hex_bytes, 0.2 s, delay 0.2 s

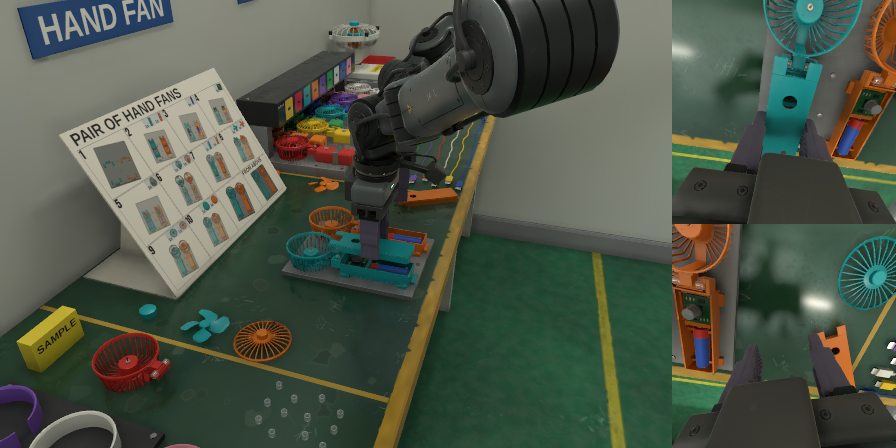R 113 454 921, 0 100 0, -4 0 100, 55. L 54 450 713, 0 100 0, 35 0 94, 40. Base. Camera 524, -1 50 87, 100 2 0

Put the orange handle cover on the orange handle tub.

68A91E8257FD7F576E6AE7FF8058018047F9808AC5800800800
